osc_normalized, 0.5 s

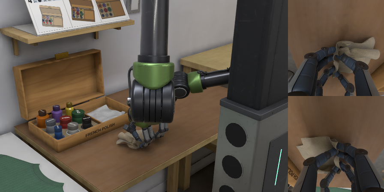R 337 -16 841, 3 17 -99, -99 -15 -5, 0, tips 0 -5 141, 12 7 145, -12 7 144. L 323 55 841, 7 -16 -99, 99 16 5, 0, tips 0 7 143, 12 -8 145, -12 -8 145. Base. Camera -586 820 1527, 70 -60 -39, -65 -76 1

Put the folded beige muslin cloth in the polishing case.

[0.140, 0.010, 0.376, 0.012, -0.078, -0.057, 1.00, 0.000, 0.000, 0.000, 0.000, 0.000, 0.000, 0.000, 0.000, 0.000, 0.166, 0.023, 0.374, 0.011, -0.084, -0.071, 1.00, 0.000, 0.000, 0.000, 0.000, 0.000, 0.000, 0.000, 0.000, 0.000, 0.000, 0.000, 0.000]
